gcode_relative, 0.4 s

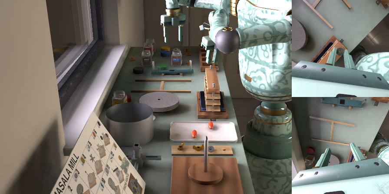R 398 -303 250, 0 1 -100, -100 1 0, 62. L 285 -107 186, 3 -24 -97, -99 -12 0, 24. Base. Camera 1072 1487 774, -26 -88 -40, -95 29 -4

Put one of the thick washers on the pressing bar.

T2 G91 G1 X-0.6 Y-0.5 Z-7.1 A0.0 B0.0 C0.0 S14.0
